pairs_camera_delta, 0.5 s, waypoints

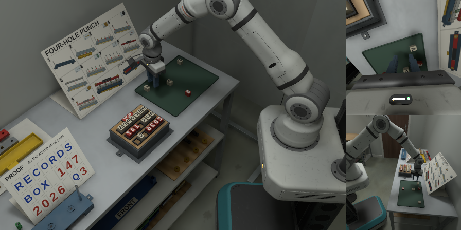R -80 -136 1596, 0 66 75, -62 -59 52, 30. Base. Camera 1948, 1 -66 -75

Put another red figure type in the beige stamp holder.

position x=+10 y=-43 z=+76 rotation rx=+0.4 ry=+2.4 rz=+2.8 | base forward=+0 left=+0 turn_left=+0.0
